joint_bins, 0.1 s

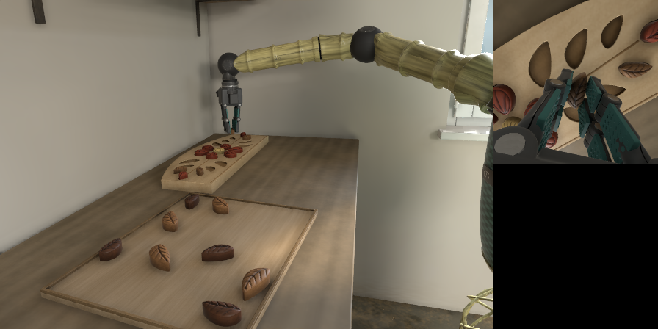R joints 115 48 51 61 115 81 61, 890 -578 89, 0 2 -100, -83 -56 -1, 20. Torso joints 478. Base. Camera 465 766 362, 25 -92 -29, -97 -26 -2

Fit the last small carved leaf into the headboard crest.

123 126 129 114 130 130 121 22 128 128 128 128
